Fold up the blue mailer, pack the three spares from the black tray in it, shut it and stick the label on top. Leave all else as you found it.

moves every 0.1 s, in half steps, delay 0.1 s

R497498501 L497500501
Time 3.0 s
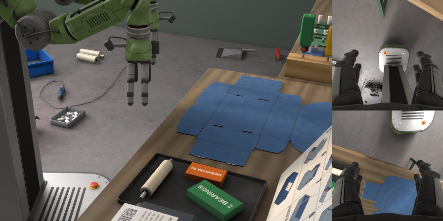C528 R482632537500600500502500600126t518426647i518574647m482574647r482426647e413597555 L485641628500600500498500400126t518574647i518426647m482426647r482574647e414592654

B500502495
B501507482
L500498500 B503514465
B505521449
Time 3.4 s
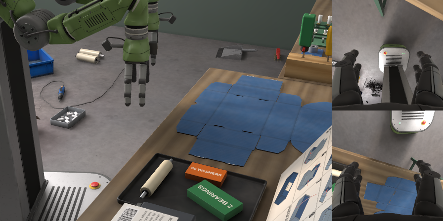C528 R480632535500600500506500600126t518426647i518574647m482574647r482426647e412597556 L486641627500600500494500400126t518574647i518426647m482426647r482574647e415593655

R501498504 B506525437
B506528431
B506528431
B506526436
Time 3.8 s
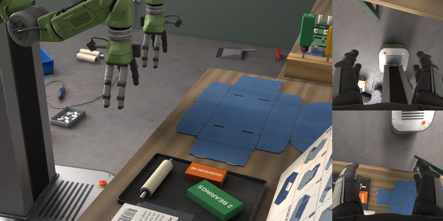C528 R469632531500600500523500597126t518426647i518574647m482574647r482426647e406597563 L491641620500600500477500403126t518574647i518426647m482426647r482574647e426592659

R498500499 B505521446
B504515460
B502508477
L496498499
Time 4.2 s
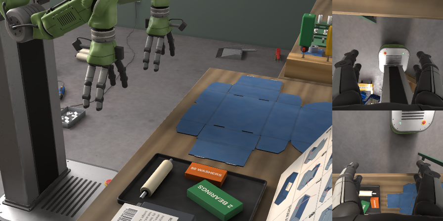C528 R460632529500600500537500593126t518426647i518574647m482574647r482426647e401597570 L495641614500600500463500407126t518574647i518426647m482426647r482574647e437592662

hold
hold
hold
hold
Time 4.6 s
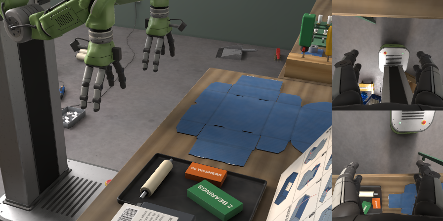C528 R459632528500600500538500593126t518426647i518574647m482574647r482426647e401597570 L494640613500600500462500407126t518574647i518426647m482426647r482574647e437592662

hold
hold
L505500504501500498500
L515502507503500492500
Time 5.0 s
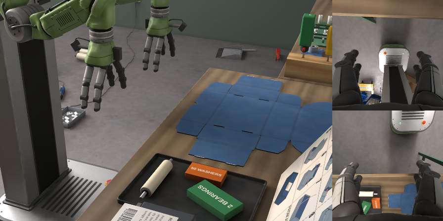C528 R459632528500600500538500593126t518426647i518574647m482574647r482426647e401597570 L495641613500600500462500407126t518574647i518426647m482426647r482574647e437592662

L528506512506498487500
L540506518508498484500
L553508524512498479500
L566506529513500473500
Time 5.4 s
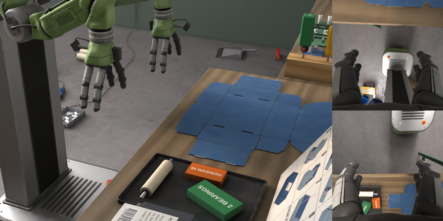C528 R459632528500600500538500593126t518426647i518574647m482574647r482426647e401597570 L502642616509600505464508407126t518574647i518426647m482426647r482574647e438593662

L578504531515500469500
L587498536517500463500
L595492539520500460500
L603482539522502455500
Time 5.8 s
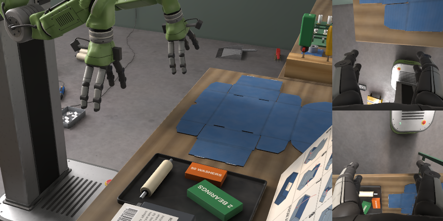C528 R459632528500600500538500593126t518426647i518574647m482574647r482426647e401597570 L519642623530594516468526409126t518574647i518426647m482426647r482574647e440596660

L611472540523504451500
L616462539526506448500
L616450533527510446500
L614440524529514445500
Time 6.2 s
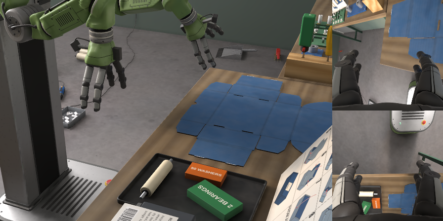C528 R459632528500600500538500593126t518426647i518574647m482574647r482426647e401597570 L543636632559575530478551417126t518574647i518426647m482426647r482574647e444599658

L613430515529518445500
L607422503532522443500
L599416487534528444500
L590416471535534446500
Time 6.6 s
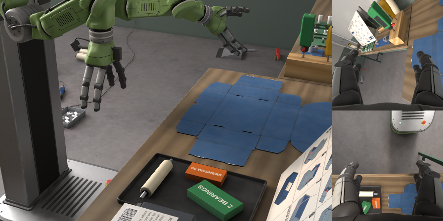C528 R459632528500600500538500593126t518426647i518574647m482574647r482426647e401597570 L567620634586539533492574433126t518574647i518426647m482426647r482574647e448602655

L581418454536538451500
L572428436538542456500
L561442419541548461500
L548462409543552468500
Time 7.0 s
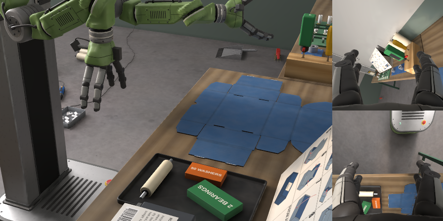C528 R459632528500600500538500593126t518426647i518574647m482574647r482426647e401597570 L585604623599503513504589455126t518574647i518426647m482426647r482574647e454604653

L536482400544554475500
L527506397546556482500
L518530398549558491500
L507552405551556498500
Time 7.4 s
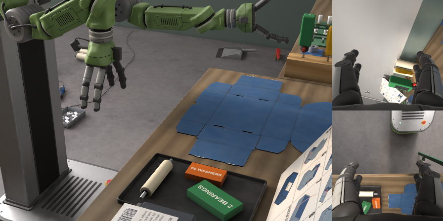C528 R459632528500600500538500593126t518426647i518574647m482574647r482426647e401597571 L593601602596489475507598484126t518574647i518426647m482426647r482574647e462606651

L497566410554556503500e540494495
Re501498498 L487572420557554507500e541494493
L481572430561552508500
L478564446564550505500
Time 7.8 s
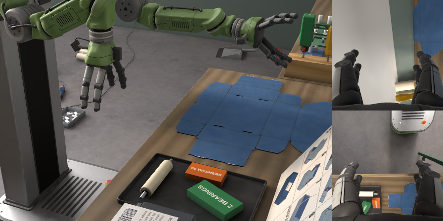C528 R459632528500600500538500593126t518426647i518574647m482574647r482426647e401597571 L592615583580509440505598521126t518574647i518426647m482426647r482574647e469605650

L475560462566548504500
L475558479568544506500
L497498501500500500500
hold
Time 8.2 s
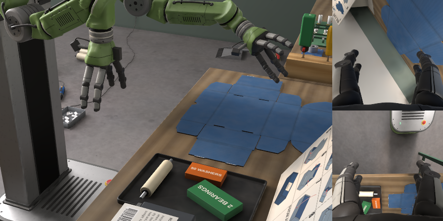C528 R459632528500600500538500593126t518426647i518574647m482574647r482426647e401597571 L587628575559540429514581557126t518574647i518426647m482426647r482574647e478599647

hold
hold
hold
R499500496497498501500 L499500502502500501500
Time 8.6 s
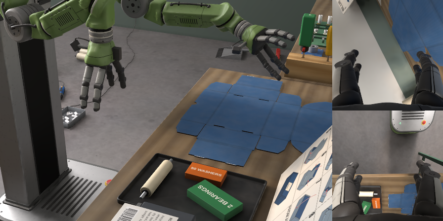C528 R459632528500600500538500593126t518426647i518574647m482574647r482426647e401597571 L588624576565529430511588546126t518574647i518426647m482426647r482574647e476601648

R494502475487492506500 L497504516514506503500
R487502451477484511500e506496496 L494508530526510505500e507494504
R485500438471480516500 L493510540533512507500
R486498436469480517500e508492496 L493510540535514508500e509490503
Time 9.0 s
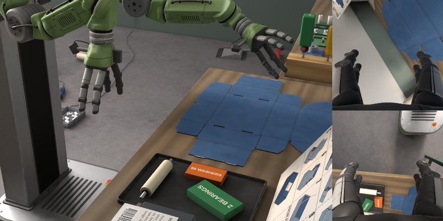C528 R458633521495599489530512595126t518426647i518574647m482574647r482426647e402597570 L588626580561539431511582556126t518574647i518426647m482426647r482574647e476600649

R490494437469480517500 L495510539535514508500
R492490438471478516500 L495512539535514510500
R494484437471478518500 L495512539535514510500
R496480437469480517500 L493512538535512508500
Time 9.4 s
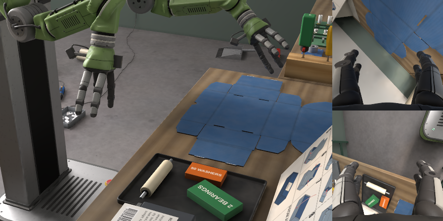C528 R456631507487594468513534593126t518426647i518574647m482574647r482426647e403596569 L586629588552559438513566574126t518574647i518426647m482426647r482574647e480598650

R499478441470480519500 L493510538535512508500
R502474444470478519500 L492512537537514508500
R504470444470478519500 L494512536537514508500
R507468448470478519500 L494512536535514508500
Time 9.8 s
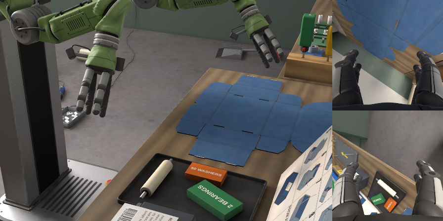C528 R456626494481582447493553584126t518426647i518574647m482574647r482426647e406597567 L585633597543576451518546587126t518574647i518426647m482426647r482574647e484593650

R511464449472480520500 L494512536535512510500
R512462451472480520500 L493512538535512510500
R516458453472478520500 L494512536535514508500
R519456456472478520500 L492514535535514508500
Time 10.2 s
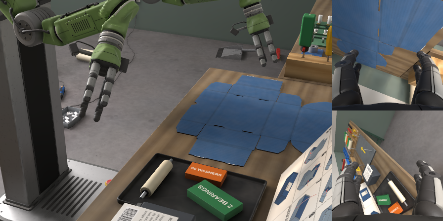C528 R459618483479567429473566570126t518426647i518574647m482574647r482426647e408598566 L584636605533589468524525594126t518574647i518426647m482426647r482574647e489588648

R522454459472480520500 L492512535535514508500
R523454463473480523500 L492512535535512508500
R526452467473480523500 L492514535535512508500
R527454471474480521500e508504496 L493514533533512507500e518468483
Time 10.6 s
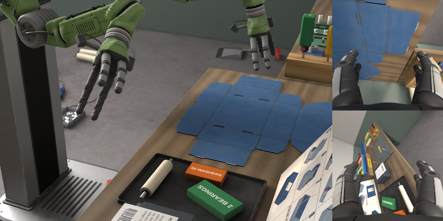C528 R464608474482549415453572551126t518426647i518574647m482574647r482426647e411599565 L582640613526596488532503595126t518574647i518426647m482426647r482574647e492584645

R518468483483486513500e508508494 L494506523521508505500
R506488496e505506498 L497500509
Re503504497 L497498503502500501500
R497498501
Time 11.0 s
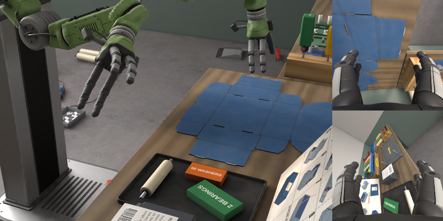C528 R468603470485539409444572540126t518426647i518574647m482574647r482426647e412600564 L582641617522597500537492593126t518574647i518426647m482426647r482574647e494581643

L498498499
hold
hold
R496498501
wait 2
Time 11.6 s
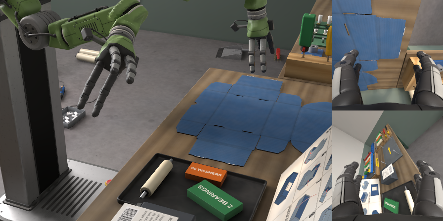C528 R468603470485539409444572540126t518426647i518574647m482574647r482426647e412600564 L582641616522597500537492593126t518574647i518426647m482426647r482574647e495580643

hold
hold
R500498500497500501500
R506494500494496504500
R514488496490492509500
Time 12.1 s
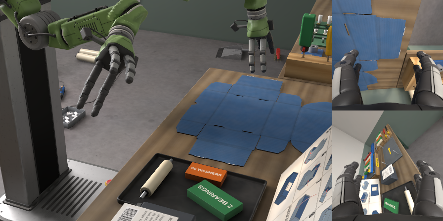C528 R467603470485538409444572540126t518426647i518574647m482574647r482426647e412600564 L582641616522597500537492593126t518574647i518426647m482426647r482574647e495580643

R523482495486488516500
R534476495482484521500
R546470496478478528500
R557464500472472533500
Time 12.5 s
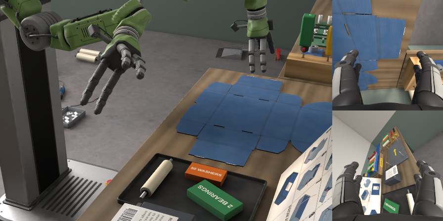C528 R472599469489529405433569528126t518426647i518574647m482574647r482426647e413600564 L582641616522597500537492593126t518574647i518426647m482426647r482574647e495580643

R571462507466468539500
R589462518462464544500
R608462530458460549500
R624466546454456554500
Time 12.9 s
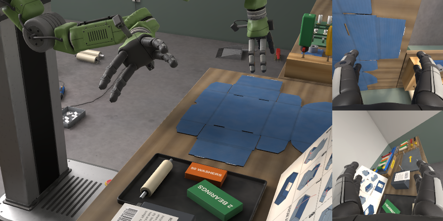C528 R488591470506505400414551498126t518426647i518574647m482574647r482426647e415602565 L582641616522597500537492593126t518574647i518426647m482426647r482574647e495580643

R639476569450452559500
R651490591447448562500
R657506615444444565500
R659526636441440569500e520516505 Le503496499
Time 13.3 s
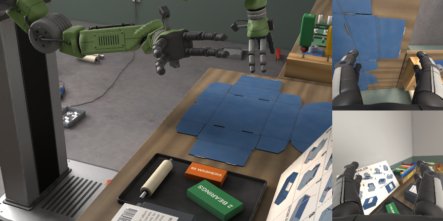C528 R517586484540481410409505458126t518426647i518574647m482574647r482426647e419603565 L582641616522597500537492593126t518574647i518426647m482426647r482574647e495580643

R655548654436438569500
R644566667434436569500
R625580672435436567500
R604588666434436564500
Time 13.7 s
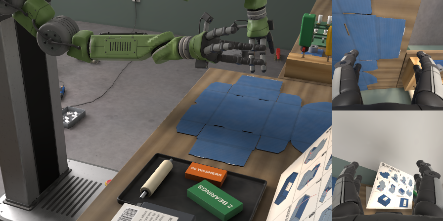C528 R550595516582478446445443439126t518426647i518574647m482574647r482426647e424605567 L582641616522597500537492593126t518574647i518426647m482426647r482574647e495580643

R583588653435436560500
R563584631436440557500
R546576608435442554500
R532568587436446550500
